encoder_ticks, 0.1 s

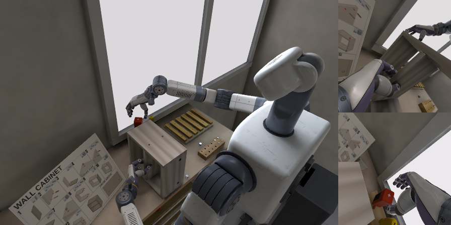R joints 64 12 -58 70 50 -64 9, 683 17 252, 3 2 -100, 79 62 3, 62, tips 15 8 125, 21 85 126, 4 85 126, -12 86 122, -27 84 111. L joints 0 32 -21 89 124 -36 -17, 484 118 128, -3 -98 -18, -100 3 -3, 11, tips 16 -33 124, 25 -59 126, 7 -59 125, -10 -43 56, -22 -42 51. Torso joints 919. Base. Camera -71 545 1031, 54 -55 -64, -69 -73 4
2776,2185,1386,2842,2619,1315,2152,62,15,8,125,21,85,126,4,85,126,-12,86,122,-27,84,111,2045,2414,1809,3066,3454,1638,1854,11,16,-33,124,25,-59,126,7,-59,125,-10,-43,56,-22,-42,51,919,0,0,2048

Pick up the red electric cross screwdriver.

2777,2183,1386,2838,2620,1318,2151,62,15,9,124,21,85,126,4,85,125,-12,86,122,-28,88,109,2046,2411,1809,3056,3454,1634,1849,0,11,-53,117,22,-47,121,7,-52,123,-10,-43,56,-22,-42,51,919,0,0,2048
